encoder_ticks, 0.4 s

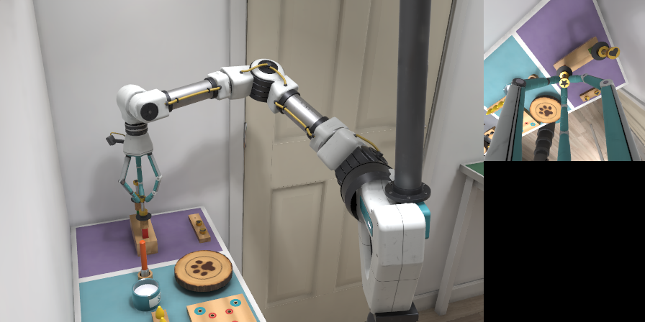R joints 134 46 -126 90 115 -83 168, 647 -339 982, 0 0 -100, -68 -73 0, 18, tips 0 -16 198, 14 8 199, -12 7 199. Torso joints 259. Base. Camera 348 857 1664, 1 -91 -42, -100 -2 2
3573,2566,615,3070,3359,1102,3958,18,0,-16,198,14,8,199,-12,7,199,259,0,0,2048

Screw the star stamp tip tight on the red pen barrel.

3540,2586,670,3076,3326,1076,3496,24,0,-19,199,17,10,199,-15,8,199,259,0,0,2048
